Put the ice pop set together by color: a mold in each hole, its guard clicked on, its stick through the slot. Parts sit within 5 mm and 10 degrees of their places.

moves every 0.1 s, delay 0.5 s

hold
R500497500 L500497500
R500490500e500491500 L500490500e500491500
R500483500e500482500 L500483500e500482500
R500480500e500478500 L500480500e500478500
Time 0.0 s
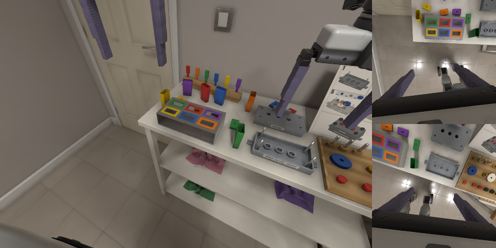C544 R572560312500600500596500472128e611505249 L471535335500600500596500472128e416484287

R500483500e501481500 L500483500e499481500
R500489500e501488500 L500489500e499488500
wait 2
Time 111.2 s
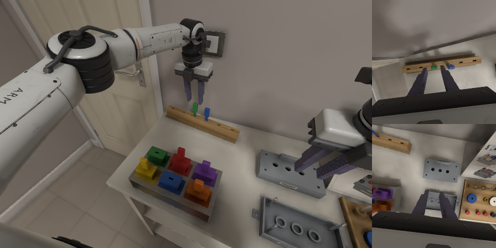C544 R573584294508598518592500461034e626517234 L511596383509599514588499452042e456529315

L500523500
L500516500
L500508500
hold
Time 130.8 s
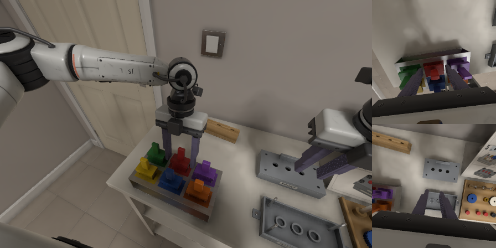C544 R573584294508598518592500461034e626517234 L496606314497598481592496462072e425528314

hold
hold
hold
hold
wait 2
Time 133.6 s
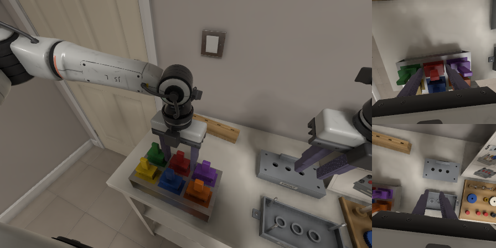C544 R573584294508598518592500461034e626517234 L496606313500600500592500461074e422524313

L464475511e465493485
L451485514e457503482
L449494515e455509480
L459500512e468509484
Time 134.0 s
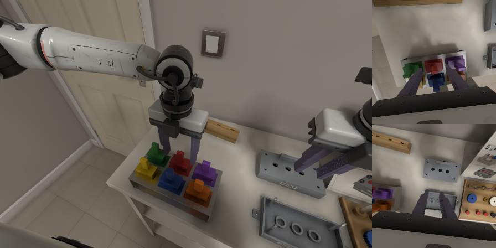C544 R573584294508598518592500461034e626517234 L496596313500600500592500461074e421520312

L473502508
L487501504
hold
hold
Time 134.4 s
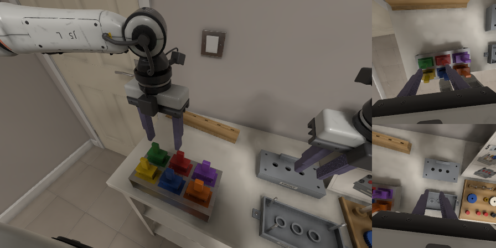C544 R573584294508598518592500461034e626517234 L486585316501600500592500461074e408517305

hold
L518499495500500500460
L537499489
L546501486
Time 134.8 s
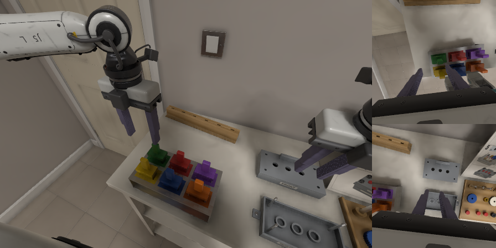C544 R573584294508598518592500461034e626517234 L470585321501600500592499461074e398520300

L544504487e540490516
L538508489
L530513491
L519520494
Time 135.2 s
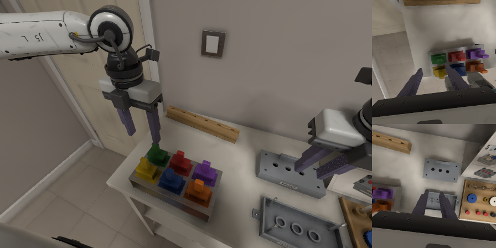C544 R573584294508598518592500461034e626517234 L473585320500600500592500461074e400519301

L508526498
L502530499
L500529500
L500518500
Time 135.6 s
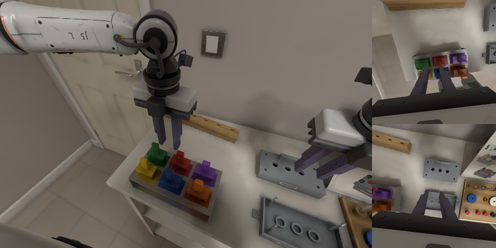C544 R573584294508598518592500461034e626517234 L491586315499600500592501461034e417516309

L500506500
hold
hold
L500506500e501499500
